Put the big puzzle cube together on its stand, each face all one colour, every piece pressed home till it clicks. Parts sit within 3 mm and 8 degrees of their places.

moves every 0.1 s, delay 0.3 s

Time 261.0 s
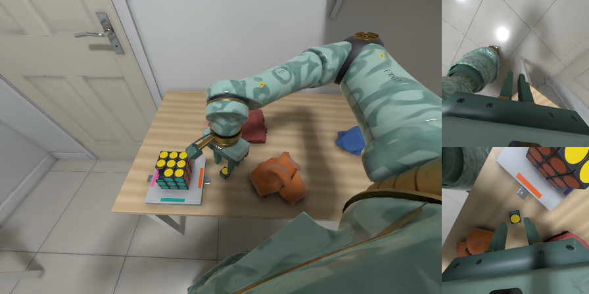C551 R498601309500600500424500565036e566536336 L399571243500600500456500590012e370541182 E470552

hold
R500508500
R501517500500500501500
R501519500
R501517500
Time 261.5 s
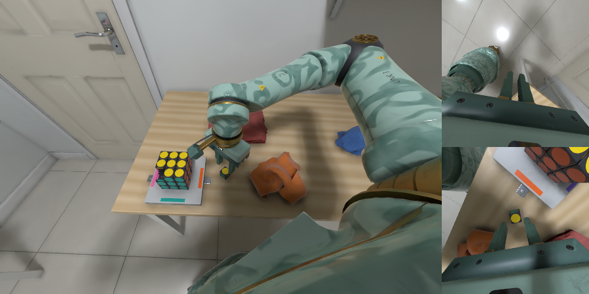C551 R498602309501600500424501566036e565537336 L399571243500600500456500590012e370541182 E470552

R500511500
R500505499
hold
hold
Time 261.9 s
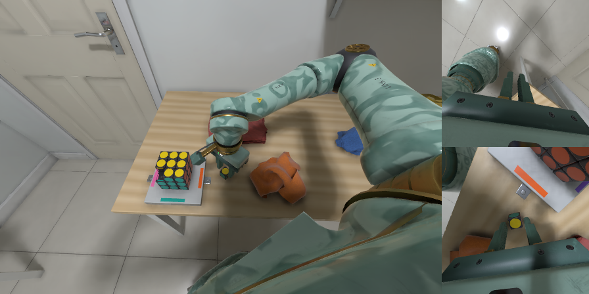C551 R498610309500600500425500566036e565541336 L399571243500600500456500590012e370541182 E470552

hold
R500499500500500500464
hold
hold
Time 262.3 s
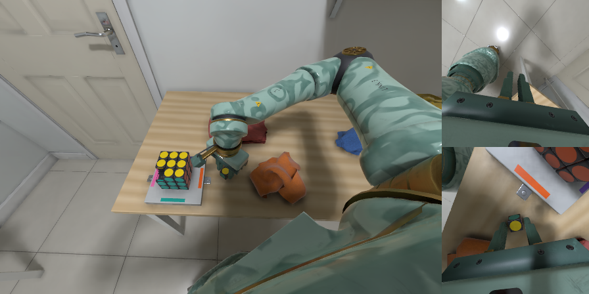C551 R498610309500600500424500566036e565542336 L399571243500600500456500590012e370541182 E470552

hold
R500491499
R498474499500499500500
R489461497500494500500
R477455493500486499500
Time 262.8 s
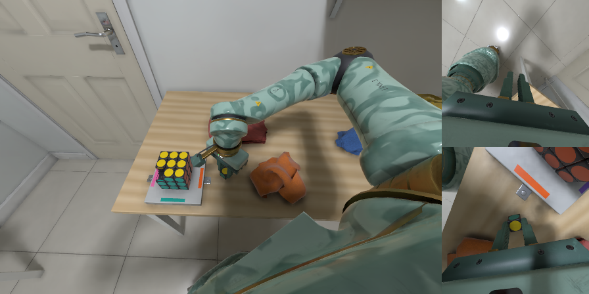C551 R498610309500600500424500566026e565541336 L399571243500600500456500590012e370541182 E470552

R467456491500482499500
R460461489500481500500
R454468488500480501500
R449477487500480500500
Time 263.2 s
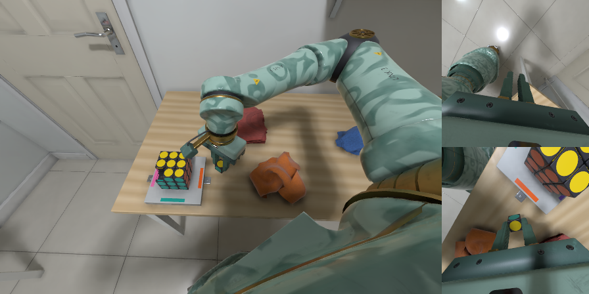C551 R491593307500600500416500554026e555530337 L399571243500600500456500590012e370541182 E470552

R446485486500480500500
R444492485500480501500
R454500488500483502500
R470510492500487501500
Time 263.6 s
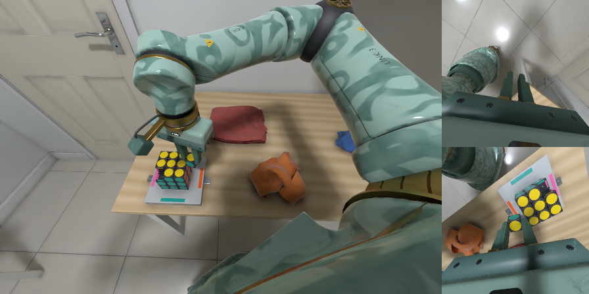C551 R470580301501600500404501526026e532521333 L399571243500600500456500590012e370541182 E470552

R486512497500492501500
R495507500
hold
hold
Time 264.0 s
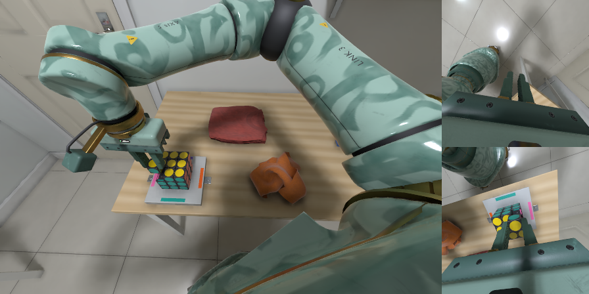C551 R453581296501600500400501503026e518521328 L399571243500600500456500590012e370541182 E470552

hold
hold
R502506499
R502511499
R502512501
